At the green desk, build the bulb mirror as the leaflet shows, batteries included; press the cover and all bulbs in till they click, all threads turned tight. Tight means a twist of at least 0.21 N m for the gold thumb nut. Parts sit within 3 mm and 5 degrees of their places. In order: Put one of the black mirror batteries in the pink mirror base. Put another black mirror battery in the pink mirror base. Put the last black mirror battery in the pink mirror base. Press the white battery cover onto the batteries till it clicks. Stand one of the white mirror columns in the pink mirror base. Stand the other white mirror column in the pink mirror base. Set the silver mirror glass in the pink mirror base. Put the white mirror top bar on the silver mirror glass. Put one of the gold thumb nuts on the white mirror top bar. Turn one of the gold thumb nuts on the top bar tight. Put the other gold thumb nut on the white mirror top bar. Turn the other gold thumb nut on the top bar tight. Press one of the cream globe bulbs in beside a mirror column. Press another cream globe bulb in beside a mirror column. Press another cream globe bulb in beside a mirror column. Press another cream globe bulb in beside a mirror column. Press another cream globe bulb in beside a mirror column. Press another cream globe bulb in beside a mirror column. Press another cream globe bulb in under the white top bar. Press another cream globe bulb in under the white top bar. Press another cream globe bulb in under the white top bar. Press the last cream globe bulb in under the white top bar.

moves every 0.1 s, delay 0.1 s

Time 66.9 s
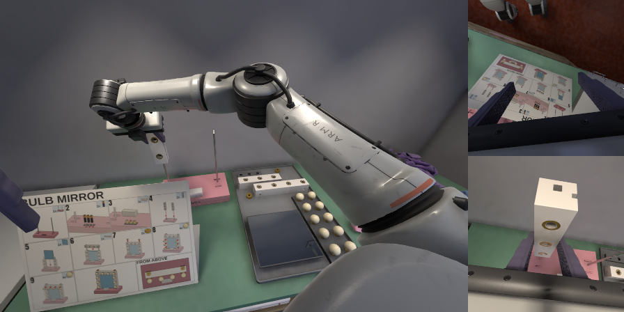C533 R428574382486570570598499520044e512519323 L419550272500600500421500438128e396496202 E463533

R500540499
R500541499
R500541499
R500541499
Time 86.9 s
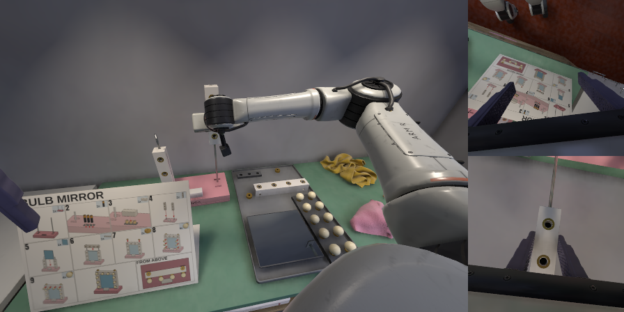C533 R480567393482549585402500480044e567526336 L419550272500600500421500438128e396496202 E463533

R500542499e496511503
R500541499e493517504
R500541499e493519504
R500541499e493517503
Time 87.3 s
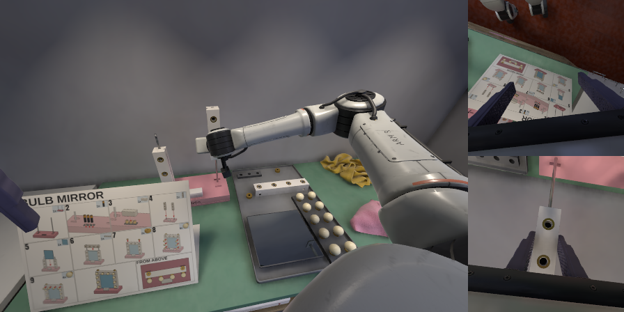C533 R480585393482549585402500480044e564533337 L419550272500600500421500438128e396496202 E463533

R500542499
R500542499
R501541499
R500537499
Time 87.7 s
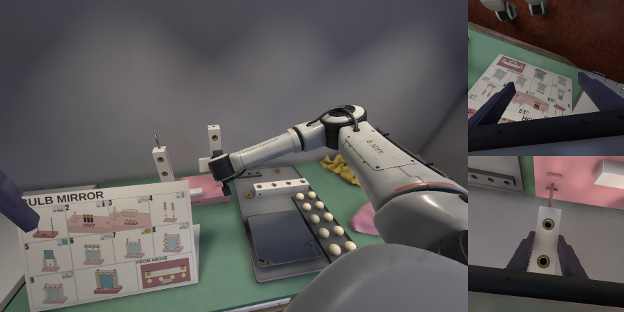C533 R480603393482549585402500480044e561541338 L419550272500600500421500438128e396496202 E463533

R500533499
R501524499
R501515499
R501506499
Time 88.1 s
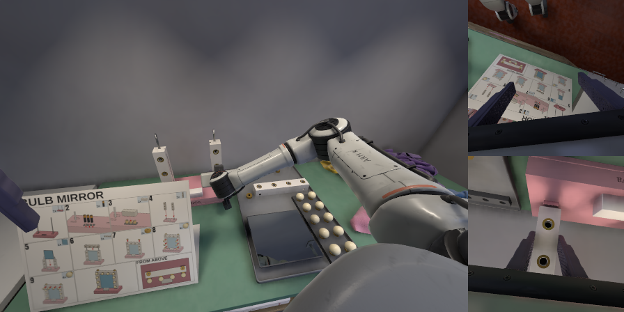C533 R480616393482549585402500479044e558546338 L419550272500600500421500438128e396496202 E463533

hold
hold
R501501499499500500512
hold
hold
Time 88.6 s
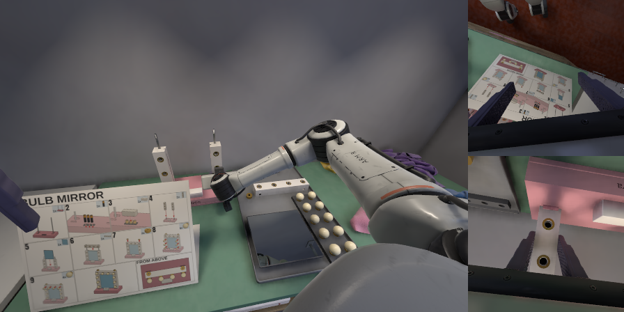C533 R481617393482550585402500479054e558547338 L419550272500600500421500438128e396496202 E463533

hold
R500498499
R501493490
R504486481
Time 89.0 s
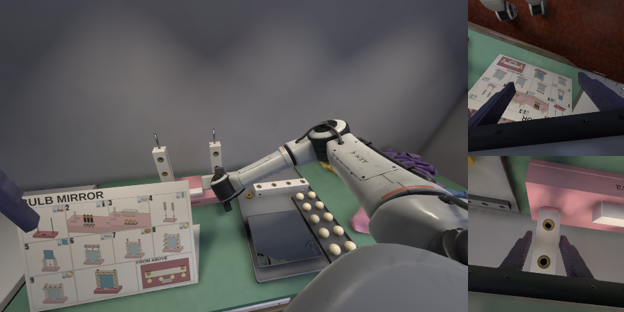C533 R481616391482550585402500479056e559546338 L419550272500600500421500438128e396496202 E463533

R509475477500501498500
R513466478501502496500
R518461479500502496500e514478498 Le500500501
R522461479499502497500
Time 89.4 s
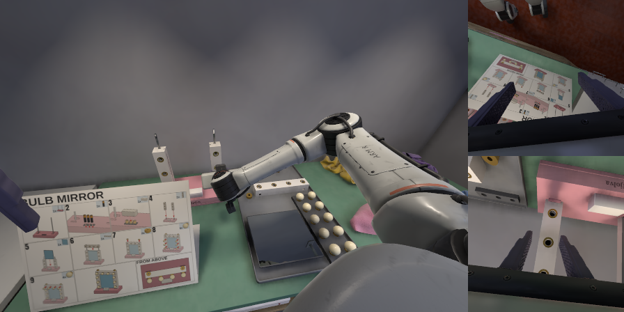C533 R486603382485550585402504481056e564539338 L419550272500600500421500438128e396496202 E463533

R520461477499501499500
R514463474499500502500
R506471476500499503500
R501481481501499503500
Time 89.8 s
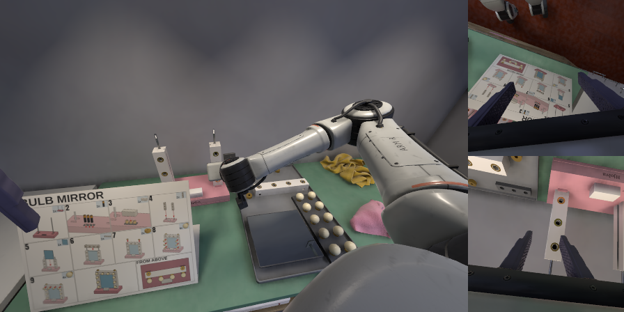C533 R493587371484551584402502480056e573533335 L419550272500600500421500438128e396496202 E463533

R499491490
R499498497501500500500
R499500500
R500500500500500500500
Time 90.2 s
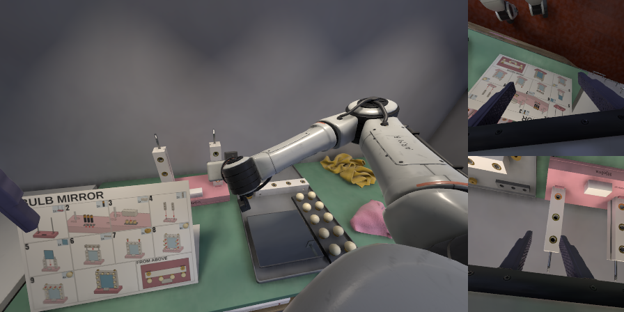C533 R492585368483550585402501480056e573533335 L419550272500600500421500438128e396496202 E463533

hold
B499500494
B496500484
B494500472
R502500500 B492500461
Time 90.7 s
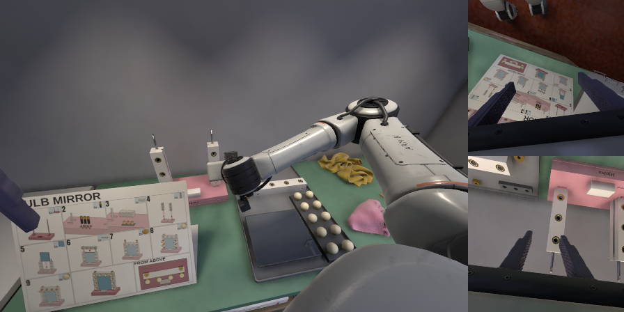C533 R492585368483550585402500480056e575533334 L419550272500600500421500438128e396496203 E463533

L501500501 B490501451
B488501442
R501500500 B487501435
B486501430
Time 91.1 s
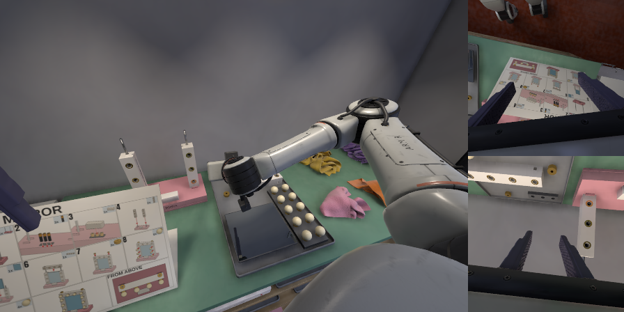C533 R493585368482550585402500480056e577533333 L419550272500600500421500438128e396496205 E463533

R501500500 B485501425
B484501423
B484501423
B484501424
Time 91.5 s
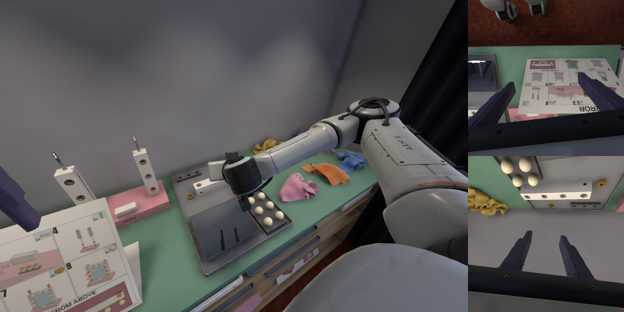C533 R493585368482550585402500479056e578533332 L419550272500600500421500438128e396496205 E463533

R500500500 L500500500 B485501427
B486501432
B488501439
R499500500 B490500447
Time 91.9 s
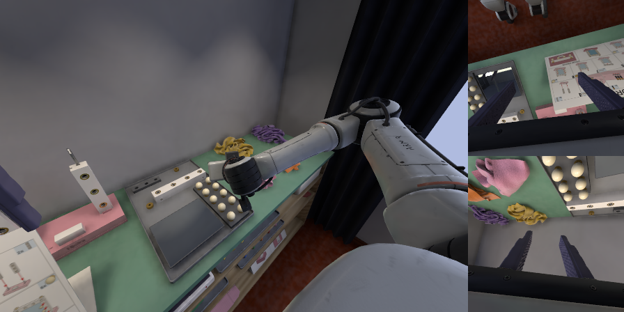C533 R493585369482550585402500479056e577533333 L419550272500600500421500438128e396496204 E463533

B491500456
B493500466
R499500500 L499500499 B495500478
B498500489
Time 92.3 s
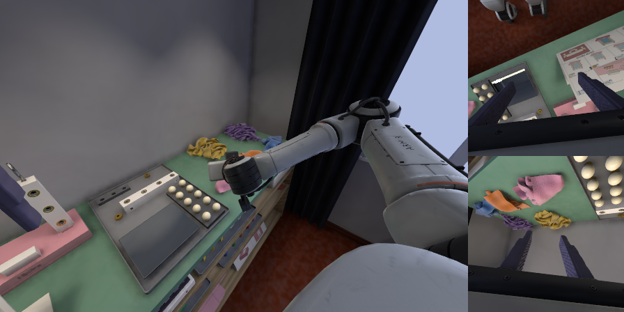C533 R493585369482550585402500479056e573533335 L419550272500600500421500438128e396496202 E463533

R498500500 B501500493
B506500484
B510500470
R501501501 B514500455
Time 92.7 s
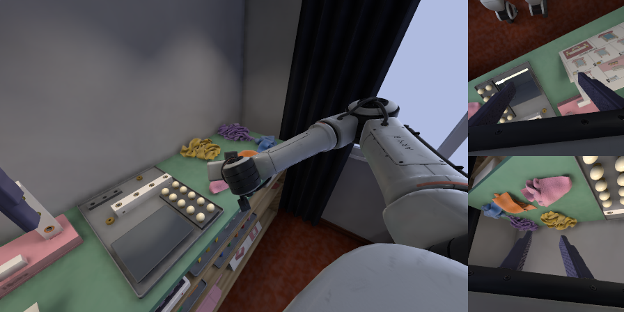C533 R492585369483550585402500480056e573533336 L419550272500600500421500438128e396496202 E463533

L501500501 B518499444
R501500501 B521499435
R501501501 B522498430
L500500501 B522498427
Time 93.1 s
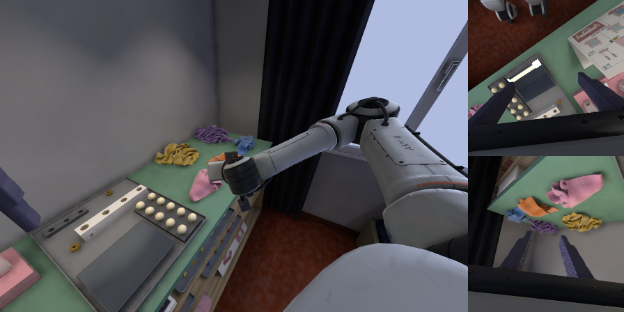C533 R493585369483550585402500480056e576533334 L419550272500600500421500438128e395496206 E463533

B522498428
B522499432
B520499439
B516499448
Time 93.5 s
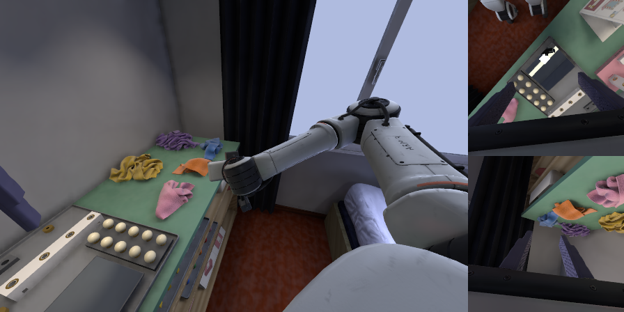C533 R493585368482550585402500479056e574533335 L419550272500600500421500438128e396496202 E463533

B512500460
R500499499 B508500475
L499500498 B503500489
R498499499
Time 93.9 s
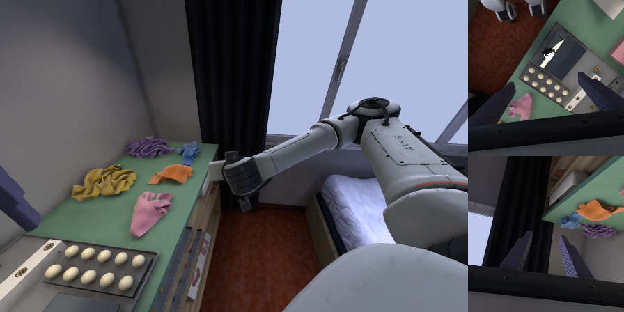C533 R493585368482550585402500479056e573533335 L419550272500600500421500438128e396496202 E463533

hold
R500500500
hold
hold
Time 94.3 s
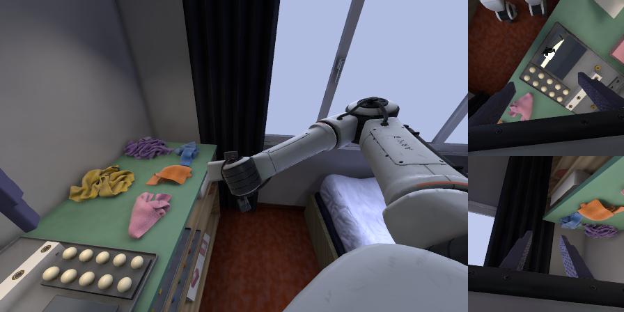C533 R492585368482550585402500480056e573533335 L419550272500600500421500438128e396496202 E463533

hold
E501500
E511500
E532500
E560500
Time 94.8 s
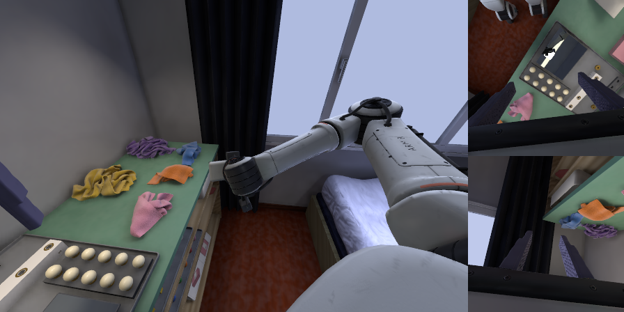C533 R499585369486550586401500484056e578533332 L421550276500600500419500442128e395496207 E466533

E589500
E616500
E638500
E655500
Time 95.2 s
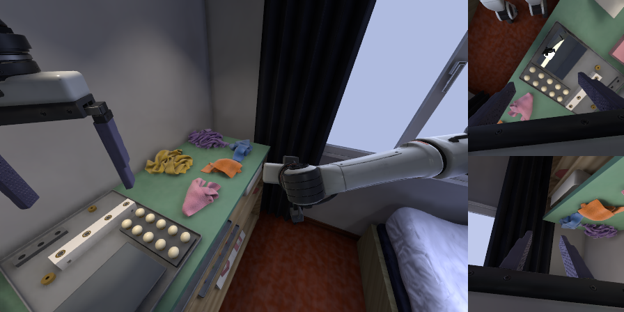C533 R560585356525550583404500529056e615533288 L450550306500600500401500483128e396496255 E491533

E664500
E666500
E660500
E648500
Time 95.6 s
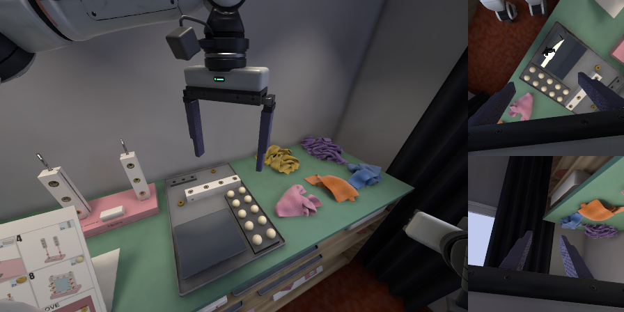C533 R634585275577550540454500589056e624533189 L521550320500600500419500559128e448496323 E537533

E629500
E604500
E575500
E544500
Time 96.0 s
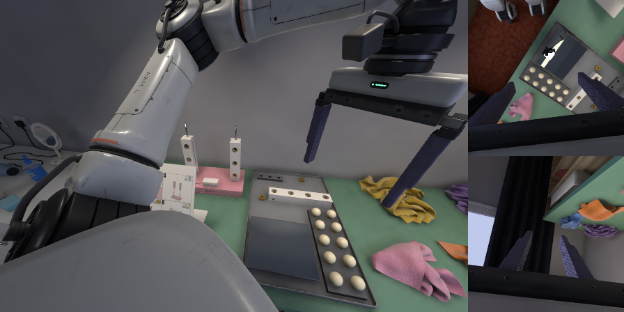C533 R642585214587550503496500600056e596533140 L559550303500600500452500588128e493496337 E562533

hold
hold
hold
hold
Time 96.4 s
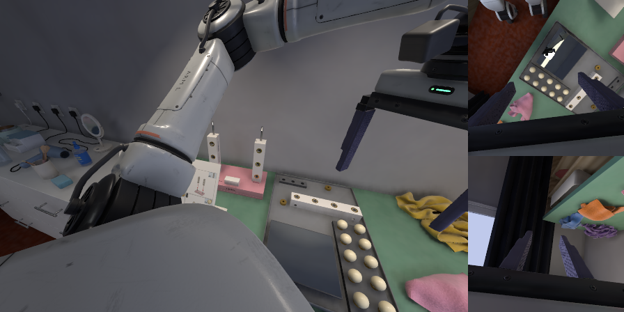C533 R641585208587550499500500600056e592533136 L562550300500600500456500590128e498496337 E565533

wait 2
L503512502501496502460
L505526504503492503460
L508539505505489505460
L510546506506487506500e522509494
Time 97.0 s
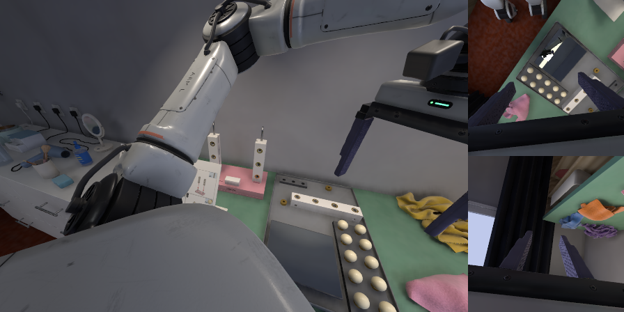C533 R641585208587550499500500600056e592533136 L564558301497600503449496586122e503499336 E565533

L511550507506486507460e525510492
L510550507506486506460e526513491
L510550507506485506460e527517490
L510549506506485506460e529520489
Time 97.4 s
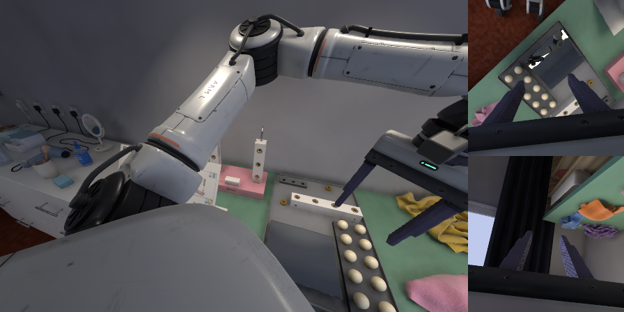C533 R641585208587550499501500600056e592533136 L568579304484598510433482572088e515505332 E565533

L510549506506486506462e529522488
L510550506506486506500e529526486
L510550507506485506500e529530484
L511549506506485506500e528534483
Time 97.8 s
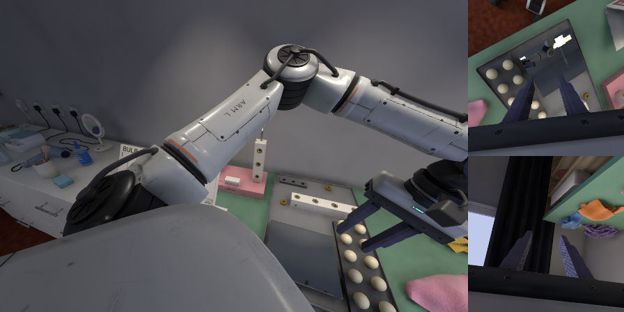C533 R641585208587550499501500600056e592533136 L572601307471595513422469554044e528516326 E565533

L511548506506486506500
L510546505506487505500e521543484
L507538504505489504500e515538486
L505527503504492503500e509528488
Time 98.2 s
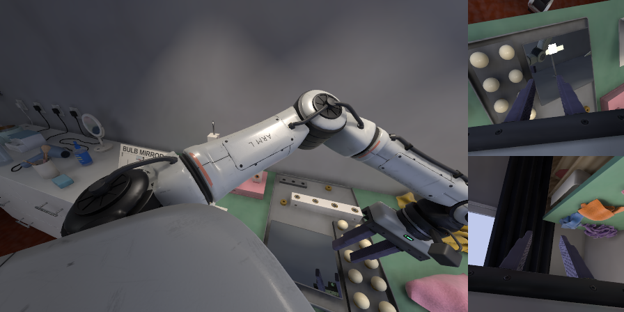C533 R641585208587550499501500600056e591533136 L576623309458590514416456531044e538534318 E565533

L503513502e505513493
hold
hold
hold
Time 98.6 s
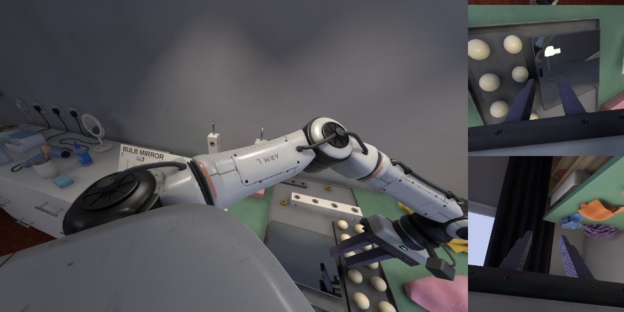C533 R641585208587550499501500600056e592533136 L577627310457589514415454528044e539538317 E565533

L501500500
L499504500
L495511501
L493515503
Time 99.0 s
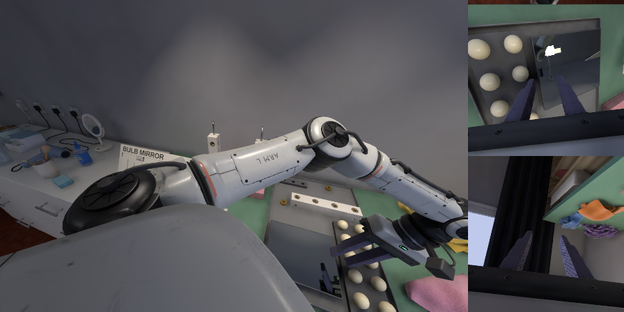C533 R641585208587550499500500600056e592533136 L577628310457589514415455528044e539539317 E565533

L493515503
L494512502500499500500e495509508
L496510501e496509506
L497508501e497508504
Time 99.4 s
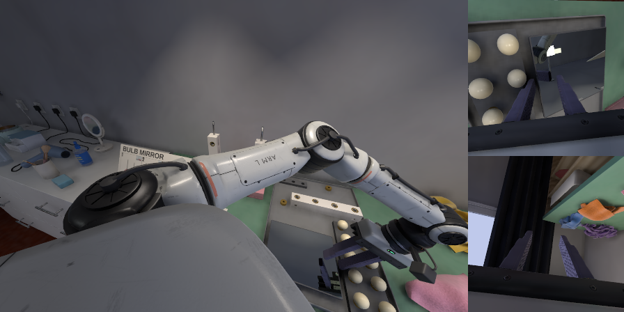C533 R641585208587550499500500600056e592533136 L574634311457589514415455527044e538542320 E565533

L497508501e497505503
L497506501
hold
L499502500
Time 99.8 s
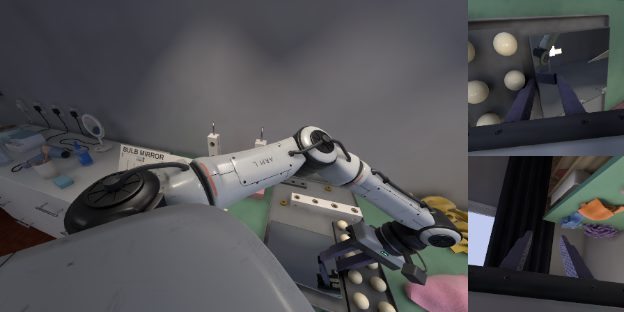C533 R641586208587550499501500600056e592533136 L573637311457589514415455527043e537544321 E565533

hold
L500500500500500500460
L500500500500500500460
L500500500500501500460
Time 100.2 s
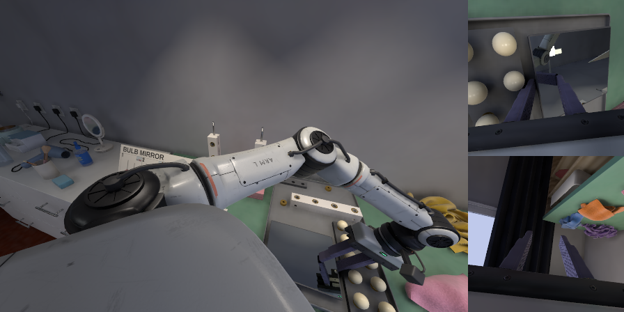C533 R641586208587550499500500600056e592533136 L573637312457589514415455527043e537544321 E565533

L500500500500501500463
hold
hold
hold
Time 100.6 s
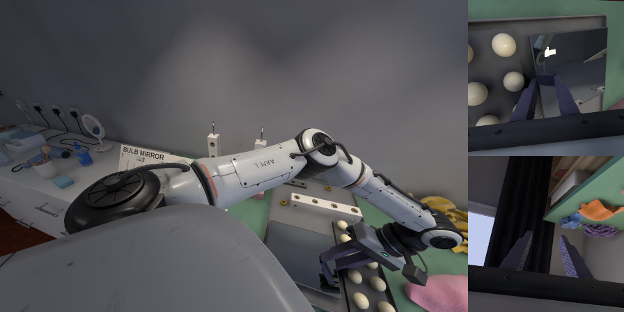C533 R641586208587550499500500600056e592533136 L573637311455588515416452527033e538545319 E565533

hold
hold
hold
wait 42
L502501500
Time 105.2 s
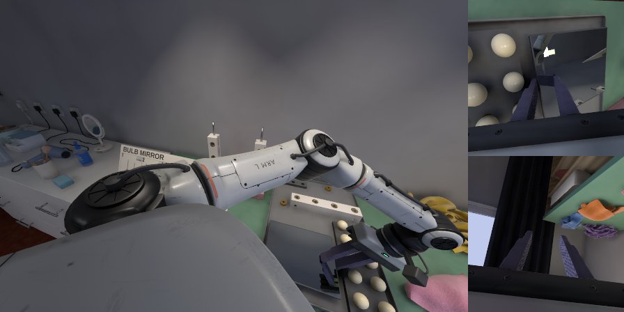C533 R641586208587550499500500600056e592533136 L572637311454588515417452527032e538545319 E565533

L502492500
L502482500
L500475501
L497471502
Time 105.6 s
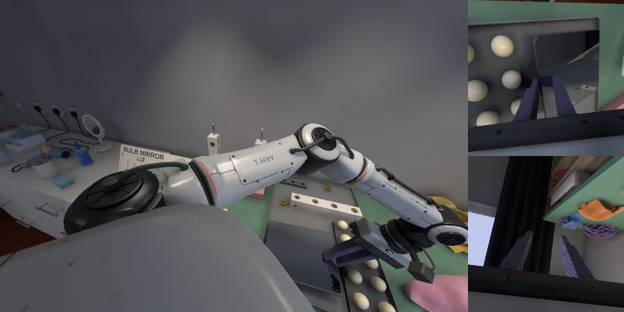C533 R641586208587550499500500600056e592533136 L572629312454588515417452527022e537540321 E565533

L493471503e486475518
L490471505e484474518
L487472505e483474517
L486472505
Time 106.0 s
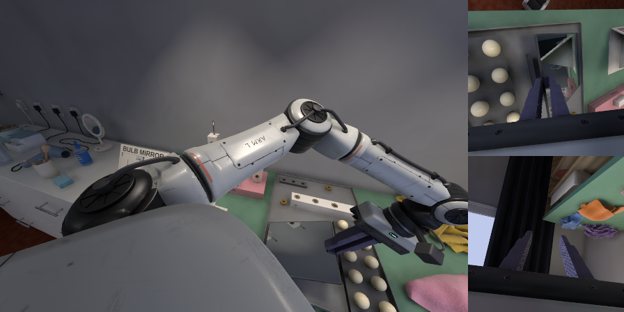C533 R641585208587550499500500600056e592533136 L566614313455588515416453528012e531529327 E565533

L484474506
L482475507
L480476508
L478478508
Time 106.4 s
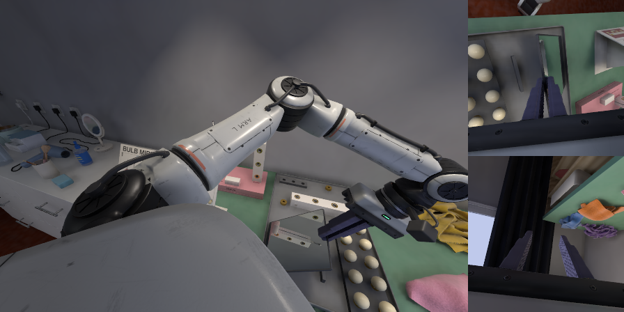C533 R641585208587550499500500600056e592533136 L559605316456589515416454528008e523522334 E565533

L477480508
L476482509499499497500
L476485509498499493500
L478488508496499490500
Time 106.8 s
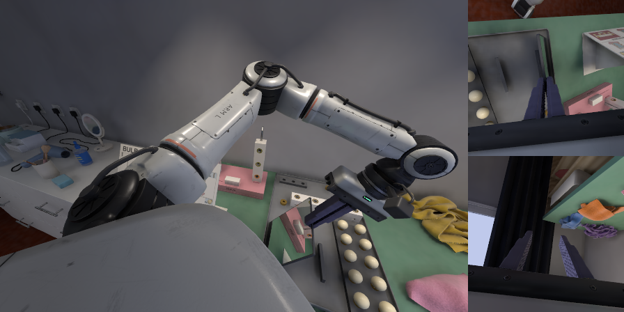C533 R641585208587550499500500600056e592533136 L547596320462592513413460528005e510516342 E565533

L482491506496500490500
L487494504497500492510
L494497502498499496507e484497506
hold
